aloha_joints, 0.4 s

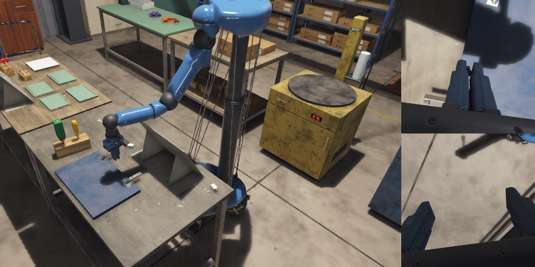R joints 74 4 100 0 -104 -74, 185 -581 116, 0 0 -100, 0 100 0, 94. L joints 38 29 63 1 -93 -77, 501 537 116, 1 -1 -100, 63 78 0, 8. Torso joints 845. Base. Camera 21 1722 1166, 3 -81 -59, -100 -7 4
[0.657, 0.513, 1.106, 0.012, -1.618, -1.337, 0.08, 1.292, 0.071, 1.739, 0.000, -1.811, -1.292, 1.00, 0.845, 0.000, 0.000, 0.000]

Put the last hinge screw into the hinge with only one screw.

[0.849, 0.575, 0.899, 0.000, -1.474, -1.514, 0.00, 1.292, 0.071, 1.739, 0.000, -1.810, -1.292, 1.00, 0.845, 0.000, 0.000, 0.000]
